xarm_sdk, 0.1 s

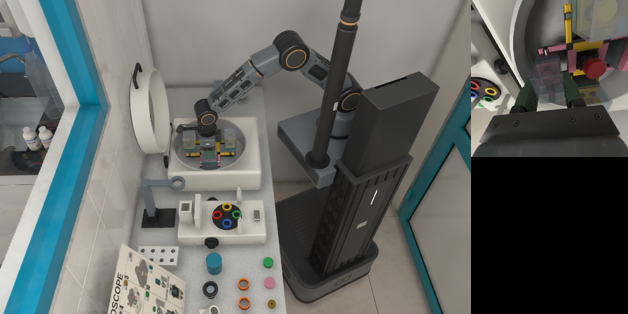R 151 504 159, 1 -1 -100, 91 -40 1, 44. Base. Camera -785 834 1228, 60 -28 -75, -43 -90 0
arm.set_servo_cartesian([150.6, 503.9, 159.1, 179.3, 0.3, 66.1])
arm.set_gripper_position(397)
base.move(0.0, 0.0, 0.0)

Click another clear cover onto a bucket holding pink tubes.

arm.set_servo_cartesian([150.6, 503.9, 159.7, 179.4, 0.2, 66.1])
arm.set_gripper_position(307)
